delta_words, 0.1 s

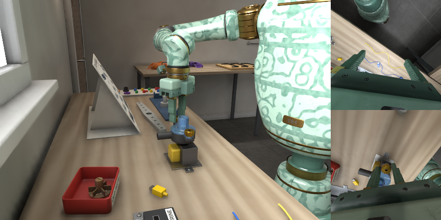R 37 247 720, 0 100 0, 66 0 75, 32. L 379 80 375, 1 100 1, 60 0 -80, 110. Base. Camera 366, 0 30 95, 100 0 0

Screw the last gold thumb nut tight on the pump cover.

R right 0 ccw 31 L right 0 B500500500
